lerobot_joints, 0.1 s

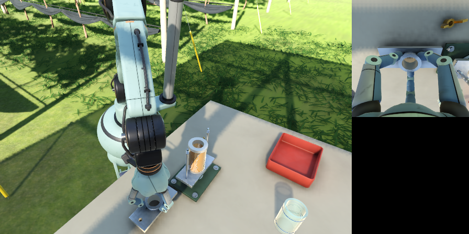R joints 14 9 113 4 47 -99, 395 -98 48, 0 0 -100, 12 99 0, 37, tips 0 -27 146, 21 13 145, -23 14 145. Torso joints 143. Camera 705 -198 581, -70 39 -60, 49 87 0
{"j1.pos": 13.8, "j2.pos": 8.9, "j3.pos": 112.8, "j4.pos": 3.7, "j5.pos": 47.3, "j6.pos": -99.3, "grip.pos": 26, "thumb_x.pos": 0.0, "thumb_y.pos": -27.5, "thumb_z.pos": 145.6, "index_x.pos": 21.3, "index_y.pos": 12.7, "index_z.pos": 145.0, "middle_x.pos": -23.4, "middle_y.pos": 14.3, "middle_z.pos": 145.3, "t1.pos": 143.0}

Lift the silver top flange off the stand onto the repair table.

{"j1.pos": 13.6, "j2.pos": 10.6, "j3.pos": 114.1, "j4.pos": 3.8, "j5.pos": 44.2, "j6.pos": -99.3, "grip.pos": 16, "thumb_x.pos": 0.0, "thumb_y.pos": -7.3, "thumb_z.pos": 136.7, "index_x.pos": -0.8, "index_y.pos": -0.6, "index_z.pos": 132.8, "middle_x.pos": -0.2, "middle_y.pos": -1.6, "middle_z.pos": 132.3, "t1.pos": 143.2}
